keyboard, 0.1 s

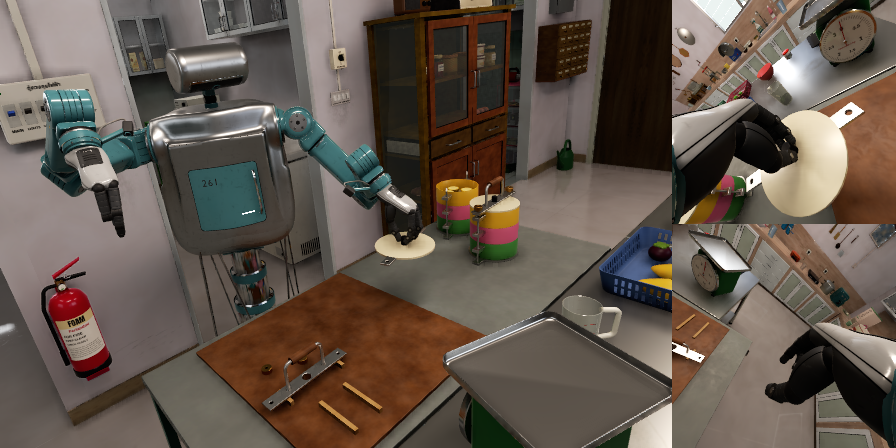R -413 251 707, 0 100 0, 51 0 -86, 24, tips 15 20 124, 15 74 126, 6 44 74. L 120 481 1021, 1 100 -2, -87 2 48, 8, tips 14 -34 124, 24 -56 125, 6 -59 125. Base. Camera 714, -4 38 92, 99 11 0

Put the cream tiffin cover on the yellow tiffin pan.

L> d12 f1 w24 x8
